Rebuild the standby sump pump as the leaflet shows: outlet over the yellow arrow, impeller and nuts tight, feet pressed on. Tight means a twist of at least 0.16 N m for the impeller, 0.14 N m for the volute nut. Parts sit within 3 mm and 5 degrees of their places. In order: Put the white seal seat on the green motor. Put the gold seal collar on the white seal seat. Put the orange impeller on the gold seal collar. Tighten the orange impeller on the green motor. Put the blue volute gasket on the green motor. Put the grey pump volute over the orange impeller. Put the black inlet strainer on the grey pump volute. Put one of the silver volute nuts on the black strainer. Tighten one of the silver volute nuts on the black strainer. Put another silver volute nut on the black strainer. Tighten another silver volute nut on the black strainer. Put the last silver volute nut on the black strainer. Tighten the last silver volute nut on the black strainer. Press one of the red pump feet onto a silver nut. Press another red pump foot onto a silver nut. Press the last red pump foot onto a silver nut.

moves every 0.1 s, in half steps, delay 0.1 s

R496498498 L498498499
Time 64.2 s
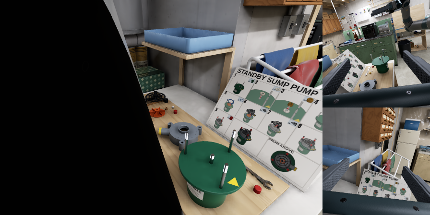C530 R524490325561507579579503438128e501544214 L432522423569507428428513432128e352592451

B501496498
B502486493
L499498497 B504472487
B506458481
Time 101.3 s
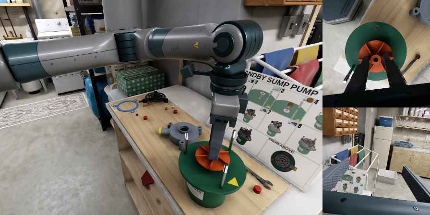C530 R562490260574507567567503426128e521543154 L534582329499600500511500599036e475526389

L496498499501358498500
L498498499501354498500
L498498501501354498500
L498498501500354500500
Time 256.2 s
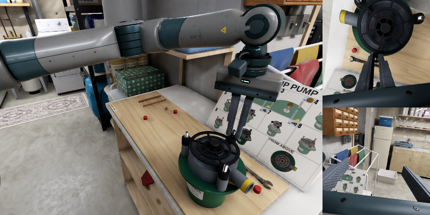C530 R562490260574507567567503426128e521543154 L549576339500600500417500556012e477520384

hold
hold
L494498498500514500500
L494498498500528500500
L494498498500540500500
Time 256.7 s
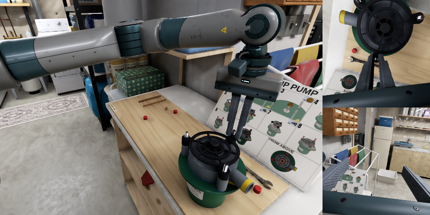C530 R562490259574507567567503426128e521543154 L549576339500600500419500559012e477520384

L494498498499544502500
L494498500499538502500
L494498500499532502500
hold
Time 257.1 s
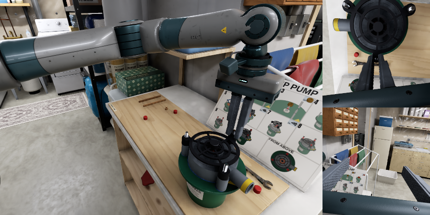C530 R562490259574507567567503426128e521543154 L549576339500600500434500575012e477520383

L494498500500512500500
hold
hold
hold
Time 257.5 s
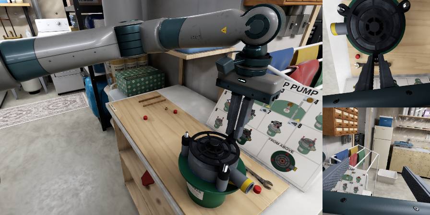C530 R563490259574507567567503426128e521543154 L549576339500600500439500579012e477520384

L496498501500500500500
hold
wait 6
L496498501500500500511
L494492500
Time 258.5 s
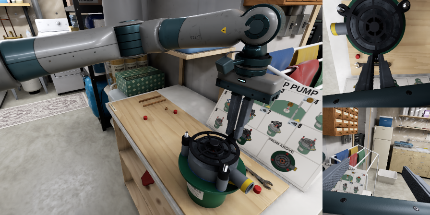C530 R562490259574507567567503426128e521543154 L549576339500600500439500579015e477520384

L494474500
L496450501499498502500
L500436506496488505500
L504436516493480509500
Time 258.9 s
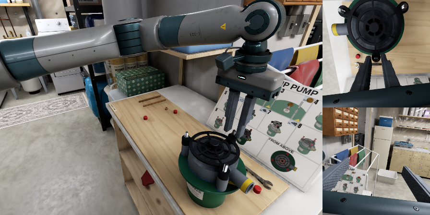C530 R562490260574507567567503426128e521543154 L549571339500600500438500579023e477517383

L510464532489470511500
L516498548484462514507
L522544556476444518500
L525580559467428522500
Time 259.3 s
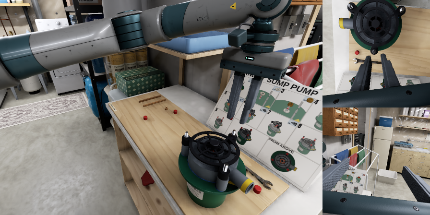C530 R562490259574507567567503426128e521543154 L551566344493600493425500567030e478517381

L526608549459416520500
L525622536453410518500
L525628515451408511500
L523630498453410506500
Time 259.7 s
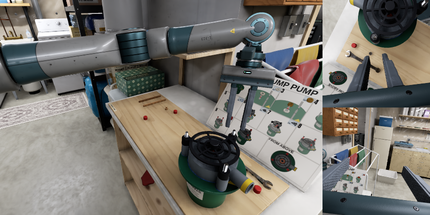C530 R563490259574507567567503426128e521543154 L556584351491594466403500525030e476533386

L522624475456420500500
L518612457464432496500
L512588456474452495500
L506564464485472496500
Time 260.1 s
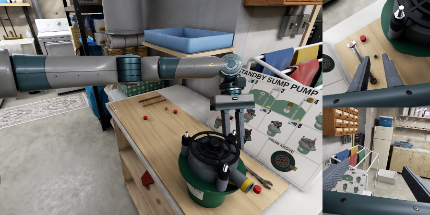C530 R562490260574507567567503426128e521543154 L560604347510583445402499481030e467553395

L500536479493488496500
hold
hold
hold
